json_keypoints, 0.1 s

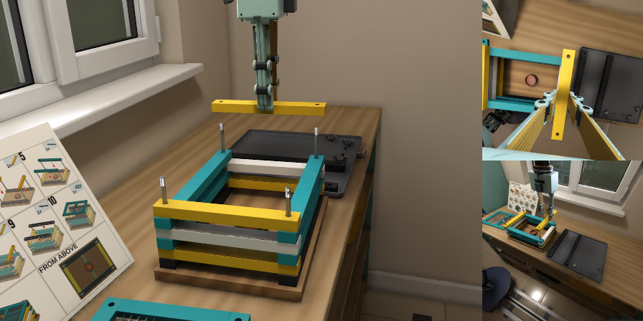R 722 -235 255, 1 -2 -100, 53 -85 2, 29. Base. Camera 31 433 492, 71 -60 -37, -66 -75 -5
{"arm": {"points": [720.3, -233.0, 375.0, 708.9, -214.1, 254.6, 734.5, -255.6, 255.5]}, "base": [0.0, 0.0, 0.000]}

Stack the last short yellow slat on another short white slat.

{"arm": {"points": [718.9, -230.0, 361.1, 710.5, -217.0, 241.0, 727.4, -244.1, 241.1]}, "base": [0.1, -0.1, 0.000]}
